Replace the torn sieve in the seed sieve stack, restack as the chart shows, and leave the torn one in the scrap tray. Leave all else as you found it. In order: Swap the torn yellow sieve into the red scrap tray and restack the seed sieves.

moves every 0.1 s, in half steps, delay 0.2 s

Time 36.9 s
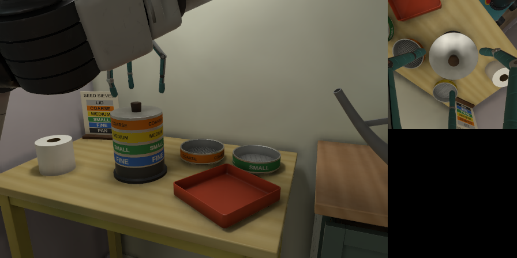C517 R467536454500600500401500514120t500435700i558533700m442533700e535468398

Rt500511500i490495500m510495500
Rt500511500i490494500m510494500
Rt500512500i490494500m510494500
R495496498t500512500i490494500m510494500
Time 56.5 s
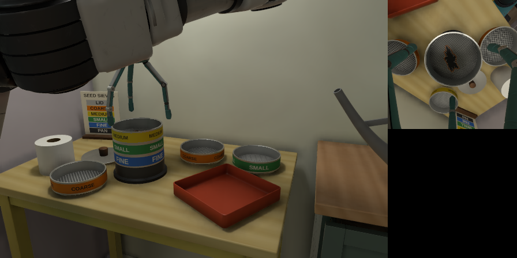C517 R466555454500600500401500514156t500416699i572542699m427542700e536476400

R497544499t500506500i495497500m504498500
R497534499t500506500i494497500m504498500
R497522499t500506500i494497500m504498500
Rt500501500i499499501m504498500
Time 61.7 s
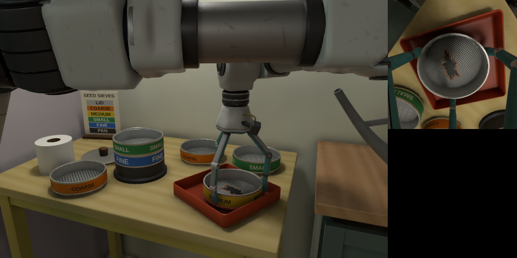C517 R529589416500600500401500512133t500428699i564538699m438537700e560499334

hold
Rt500509501i488493501m512493501
R497494499t500500501i500500501m500500501
R497476499t500499500i501500500m499500500
R496452502t500499500i501500500m499501500
R490424508t500498500i501501500m499501500
R481406521500502500500t500498500i502501500m498501500
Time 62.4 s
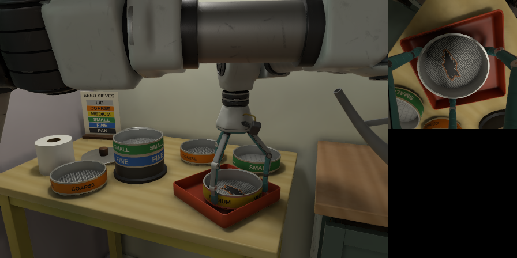C517 R529588416500600500401500512137t500426699i566539700m436538700e560499334

R462404544500506500500t500491500i507504500m493503500
R446412568500508500500t500487500i511505500m489505500
R430426587500510500500t500490500i507503500e494450611
R420440600500510500500
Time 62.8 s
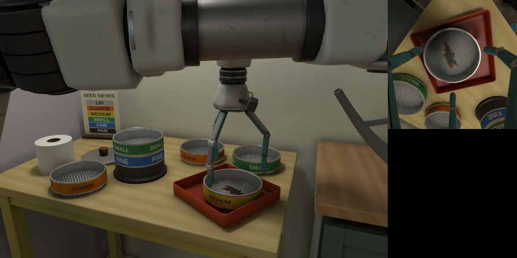C517 R526574420500600500401500514150t500419699i572542700m431541700e560495341

R415454604500512500500
R413466608500512500500
R413474610500512500500
R412480612500512500500e450468631
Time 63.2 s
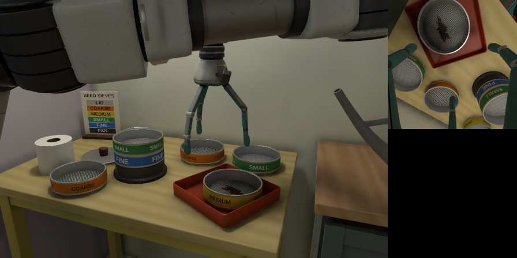C517 R513564437500600500402500520164t500412699i577544699m424544700e557487363

R410484613502512499500
R410488613502512499500
R410492611502512499500
R411496610503514501500
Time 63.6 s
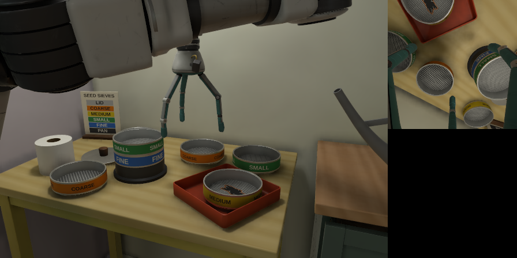C517 R499561456500600499404500527164t500412699i577544699m424544700e547482386

R411498610503514501500
R411500610503512501500
R410500613502512499500
R410504613502512499500
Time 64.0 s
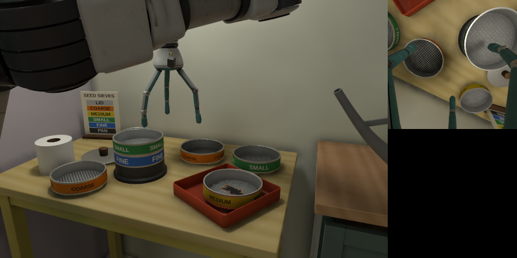C517 R484561475500600499406500534164t500412699i577544699m424544700e534481405

R411510610502512499500
R413516610503512501500
R414528607503512501500
R417540604502512499500
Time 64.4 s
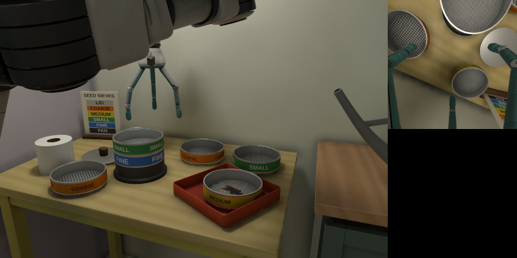C517 R470562494500600499409501541164t500412699i577544699m424544700e515484421

R426558589502510499500
R441570572502508499500
R463572546
R480564525
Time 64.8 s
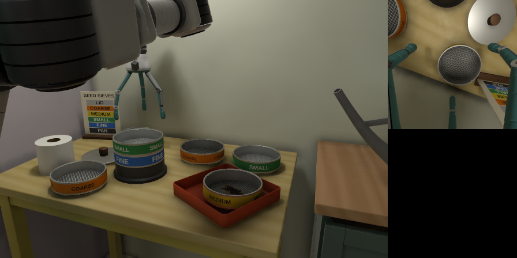C517 R456569511500600498412500547164t500412699i577544699m424544700e494492433

R491540510504502498500
R496518502
hold
hold
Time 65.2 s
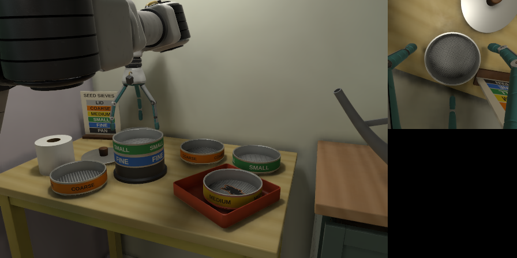C517 R453580516500600499412500548164t500412699i577544699m424544700e489497434

hold
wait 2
R498498496
hold
hold
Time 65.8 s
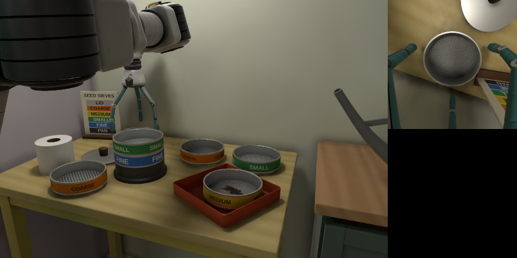C517 R453580516500600500413500548164t500412699i577544699m424544700e489497434

hold
R499514498t500503500i497499500m502499500
R501532497t500505500i496497500m504498500
R500546496t500505500i496497500m504498500
R498548496t500505500i496498500m503498500
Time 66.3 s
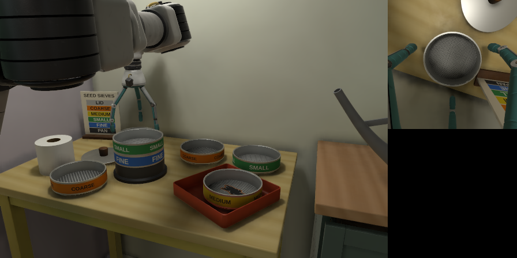C517 R453581516500600500413500548160t500414699i575543700m426543700e489498434

R497540497t500505500i496498500m503498500
R497528497t500505500i496498500m503498500
R497514499t500505500i496498500m503498500
Rt500505500i496498500m503498500
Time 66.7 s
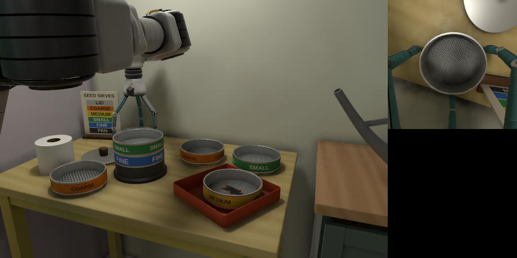C517 R453589516500600500413500549147t500421700i569540700m430540700e489502435

Rt500505500i496498500m504498500
Rt500501500i499500500m504498500
Ri501500500m504498500
Rm504497500
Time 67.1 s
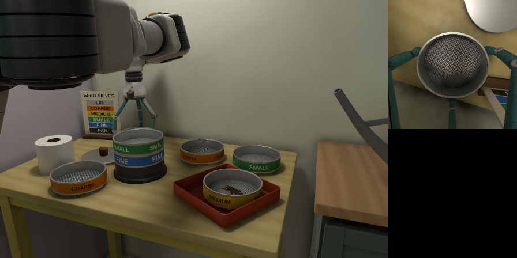C517 R453590516500600500413500548138t500425699i567539699m437537700e489503435

Rm504497500
R497494497t500504501i495497501
R498480496t500512501i486492502m512493501
R498458494t500518501i478487502m521488501
R500424489500498500500t500520501i476486502m524486501
R501398480500496500500t500518501
R505382461500494500500i475486502m525486501e546428481
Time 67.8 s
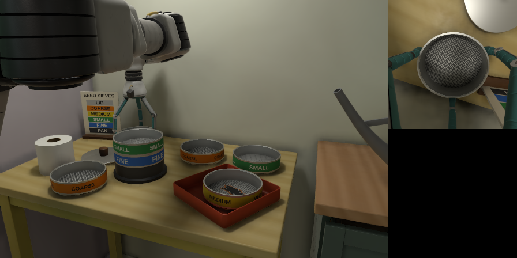C517 R453587516500600500413500548134t500428699i566538700m438536700e490500434

R510382442500490500500t500515501m526487501e562422472
R516396418500486500500i474488502m526489501
R519412399498482501500
R523436382498480501500
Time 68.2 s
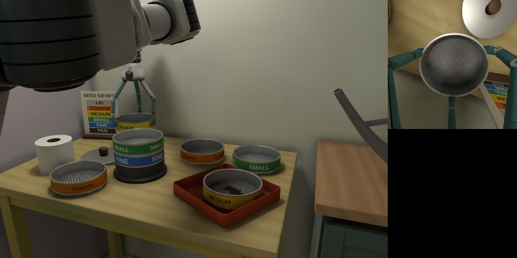C517 R455569509500600500411500545133t500430700i567537700m437535700e500487430

R524452375498480501500i473489502m527490501
R526470368498478501500
R525480366498478501500
R525488366497478499500i473490502m526490501
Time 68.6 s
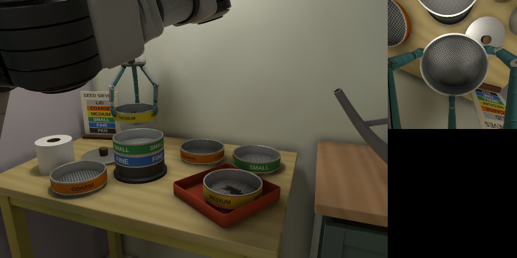C517 R459559490500600501406500535133t500431700i567537700m437536700e517479419

R524490369497478499500
R522492376497478499500
R519496390498480501500
R513502417498486501500i472490502m527491501
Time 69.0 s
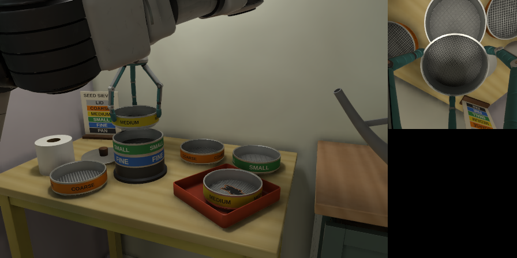C517 R463557468500600501402500522133t500432700i567538700m437536700e531477407

R508510445498492501500
R501510471
hold
Rt500512500i472491501m528491501
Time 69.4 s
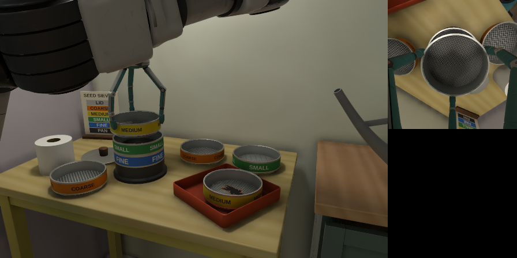C517 R466558455500600501401500514133t500432700i567539700m437537700e537478401

hold
hold
hold
R506496498
R510496498t500510501i471490502e510498487
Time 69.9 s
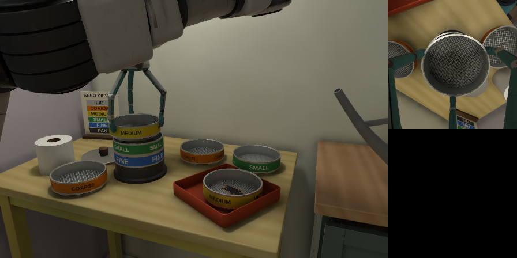C517 R466559454500600500401500514133t500433700i567540699m437538700e537479401

R512496497
Rt500509501m529491501
hold
hold
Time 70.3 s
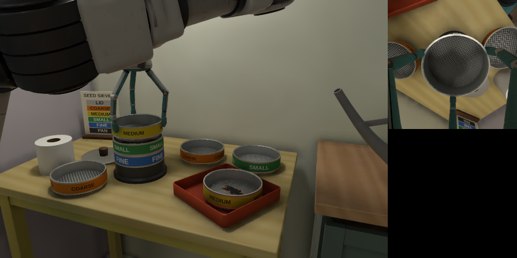C517 R468559454500600500401500514133t500433700i567540700m437538700e538478399

hold
R497500497
R497504497t500508501i471491502
R497508497
R497508499
R497510499
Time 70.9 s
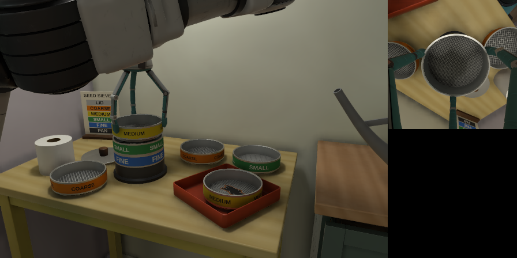C517 R468560454500600500401500514133t500433700i567540700m437538700e538479400

R497508499t500508500i470492501m529492501
R497506499
R497500499
hold
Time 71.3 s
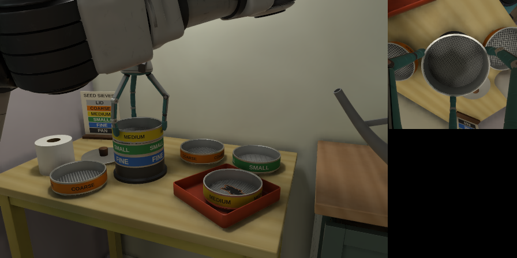C517 R468562454500600500401500514133t500433700i567541699m437538700e538479400

hold
Rt500504500i485496501m515496501
R497494499500498500500t500499500i500500501m500500501
R497482499i501500500m499500500
R492468497500494500500t500498500i501501500m499501500
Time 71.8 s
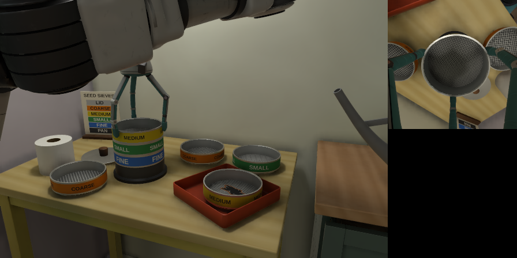C517 R468562454500600500401500514135t500433700i567541699m436539700e538479400

R481464491500484500500t500498500i501501500m499501500
R465470482500472500500t500497500i502501500m498501500
R453480476500462500500t500487500i507503500m493503500
R449486476500456500500t500482500i511505500m489505500
